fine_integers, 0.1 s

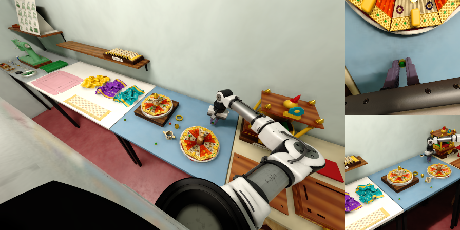R 794 19 842, 0 0 -100, -7 100 0, 15. Base. Camera 240 37 1451, 59 31 -74, 47 -88 0
79396,1925,84227,-1169,31351,19,1477,0,0,0

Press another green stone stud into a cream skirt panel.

74675,3411,86738,1001,31413,43,0,3,15,0
